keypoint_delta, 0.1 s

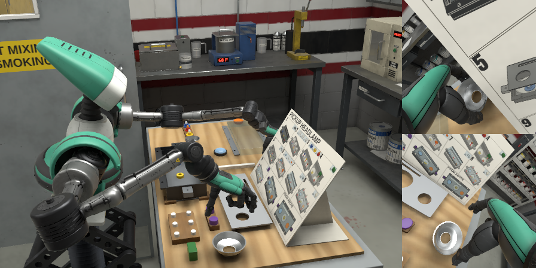R 58 617 899, 1 100 0, 99 -1 17, 96, tips 15 -12 123, 24 105 124, 6 106 125, -10 40 66, -22 39 60. L 275 713 1401, 0 100 0, -99 0 -17, 75, tips 15 -3 125, 24 -94 126, 6 -93 125, -9 -40 58, -21 -40 53. Base. Camera 773, -1 40 92, 100 3 0

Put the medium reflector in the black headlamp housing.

R500500500t500500500i500500500m500500500r500500500l500500500 L493464499515501502486501497t501485500i500507501m500508500r500499498l500499499
